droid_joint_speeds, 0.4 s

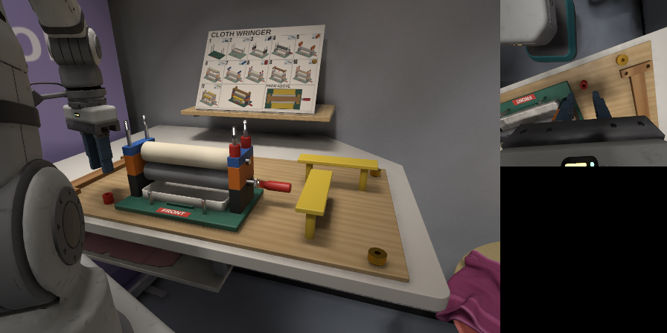R joints -54 8 128 0 45 49, 279 301 96, -1 -1 -100, -7 100 -1, 34. Torso joints 380. Camera 41 -282 299, 73 58 -36, 62 -79 -2

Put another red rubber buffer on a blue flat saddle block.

[0.00, 0.09, 0.05, 0.00, -0.14, 0.00, 0.69, 0.000]
